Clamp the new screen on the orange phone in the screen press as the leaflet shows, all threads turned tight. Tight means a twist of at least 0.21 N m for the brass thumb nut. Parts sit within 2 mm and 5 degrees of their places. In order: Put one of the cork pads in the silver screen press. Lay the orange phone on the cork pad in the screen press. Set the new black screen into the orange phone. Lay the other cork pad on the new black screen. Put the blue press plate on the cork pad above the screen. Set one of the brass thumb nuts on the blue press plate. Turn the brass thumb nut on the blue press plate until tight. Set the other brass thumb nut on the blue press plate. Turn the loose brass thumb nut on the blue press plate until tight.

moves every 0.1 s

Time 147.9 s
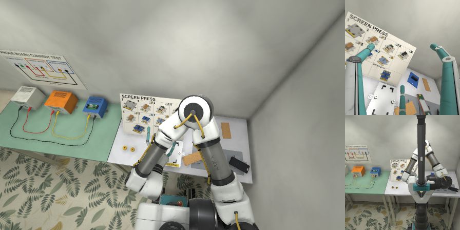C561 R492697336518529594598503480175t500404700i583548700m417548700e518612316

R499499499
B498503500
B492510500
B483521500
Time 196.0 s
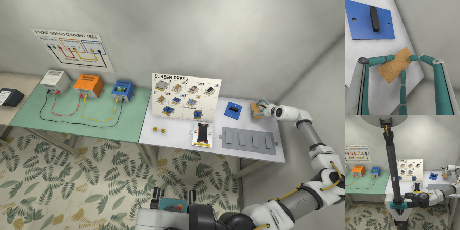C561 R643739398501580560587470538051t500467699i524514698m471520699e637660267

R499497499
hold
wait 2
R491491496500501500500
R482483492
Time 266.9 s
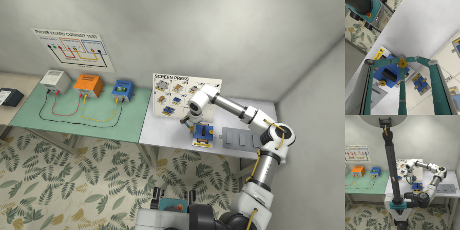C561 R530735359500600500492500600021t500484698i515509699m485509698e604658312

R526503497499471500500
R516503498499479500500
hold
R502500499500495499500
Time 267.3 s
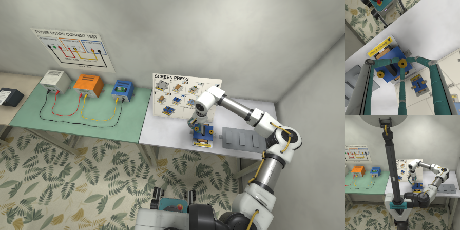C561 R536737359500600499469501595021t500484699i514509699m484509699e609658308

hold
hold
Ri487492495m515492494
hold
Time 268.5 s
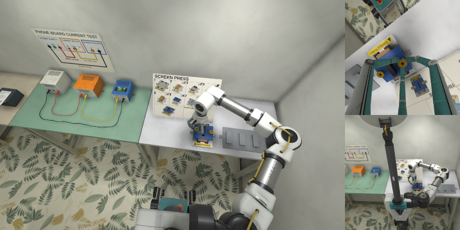C561 R536737359501600499468501595021t500483699i515508699m485509698e609659308

R499506499
R499507499
R499506499
R499505499
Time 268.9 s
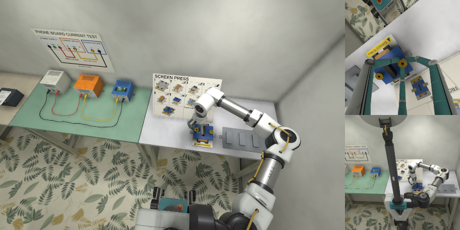C561 R536740359501600499468501595021t500483699i514509699m484509698e609660308

R499503499
hold
hold
hold
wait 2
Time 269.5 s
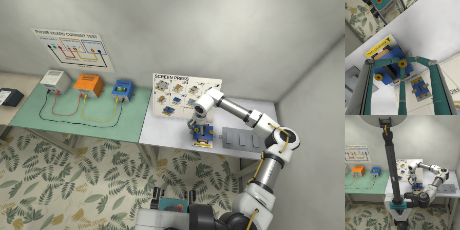C561 R536741359501600499468501595021t500484699i514509699m484509698e609660308

R499499499500525500500
R499500499500550500500
R498500499500568500500
R498500500500573500500e501500499
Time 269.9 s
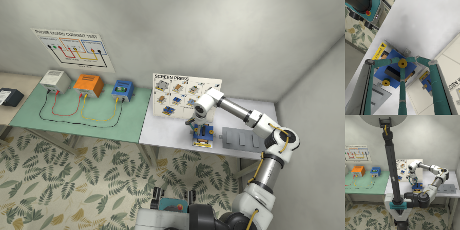C561 R536741359500600499513501599021t500484699i515509699m485510698e609661308

R498499500500575500500
R499499500500576500500
R499500500500576500500
R499500500500576499500
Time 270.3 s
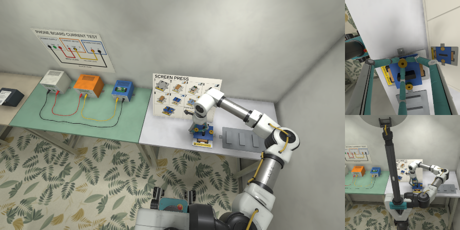C561 R536741359499600499585501552021t500484699i515509699m485510698e609661308

R499499500500576499500
R499499500500576499500e500500500
R499499500501576500500t499508497m515491494
R499499499501576500500
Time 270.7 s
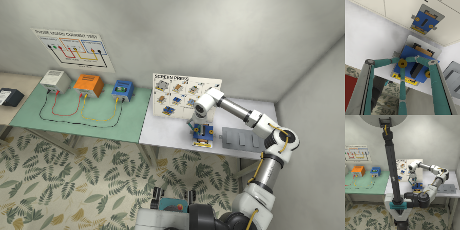C561 R536741359500600500594500466021t500484699i515509699m485510698e609661308

R499500499500576500500
R499499499500576500500
R499499499500576500500e500500500
R500499499500575500500
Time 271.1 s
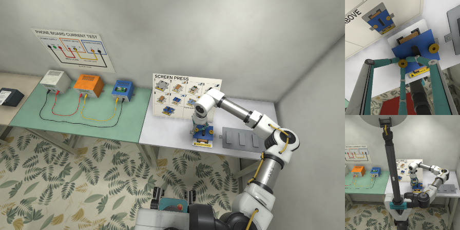C561 R536741359499600500532500405021t500484698i515508699m485510698e609662308

R500499499500575500500i485495495m514489495
R500499499500576500500
R499499499500576500500e501501499
R499500499500576500500
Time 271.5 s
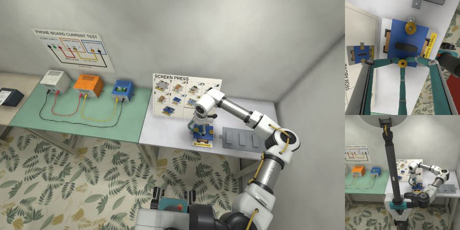C561 R537741359500600501446500416021t500484698i515509699m485509698e609662308

R499500499500576500500
R499500499500572500500t500506498i489496496m511492496
R499499499500551500500t500502499i496499499m504498499
R499498499500523500500t500499500i500501500m499500500
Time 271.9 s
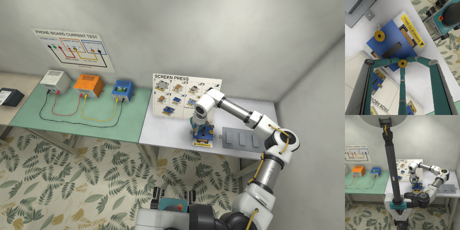C561 R537742359500600501402500482022t500483698i516509699m485509698e609663308

R499498499500485499500t500499500i501501500m499501500e499497501
R499498499499454499500t500498500i501501500m498501500
R498498499499434500500i501501500
R498497499499427500500
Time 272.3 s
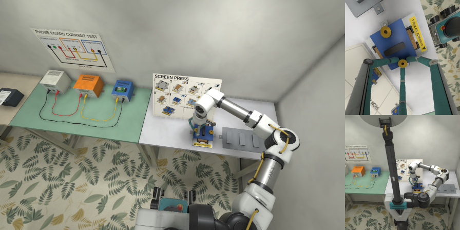C561 R537741359500600500415500448027t500481698i517510699m482511699e609662308

R499496499500425500500
R499496499500424500500t500499500i501500500e500497500
R499497499500424500500t500498500i501501500m499500500e500496500
R498498499500424500500
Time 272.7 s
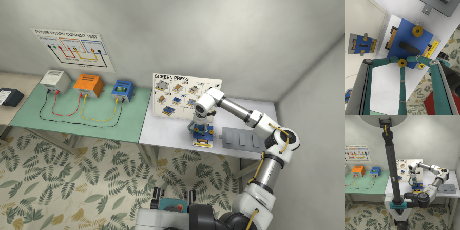C561 R537740359500600500487500401028t500480698i518510699m482511699e609661308

R499499499500424500500t500499500
R499499499500424500500t500499501i501500501m499500501
R499499499500424500500
R499499499500425500500t500499501
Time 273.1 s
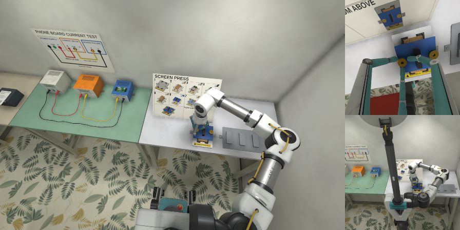C561 R537740359500600500570500428031t500478699i519511700m481511700e609661308

R499499499500425500500e501498499
R499498499500424500500
R499498499500424500500
R499499499500424500500
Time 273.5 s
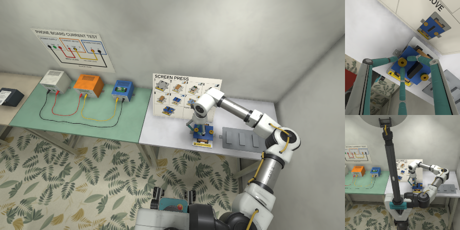C561 R537740359500600500600500510032t500477700i519511700m481511700e609660308

R499500499500424500500
R499500499500424500500
R499501499500424500500e500500500
R499501499500425500500t500503500i497498500m503498500
